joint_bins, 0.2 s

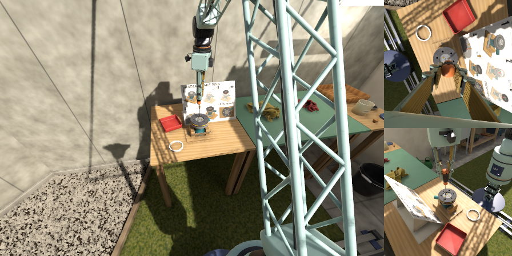R joints 0 34 89 0 56 -65, 849 -4 319, 0 0 -100, 90 -43 0, 31. Torso joints 162. Base. Camera 62 194 778, 73 -14 -67, -19 -98 0

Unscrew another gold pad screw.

128 127 129 128 127 191 32 128 128 128 128
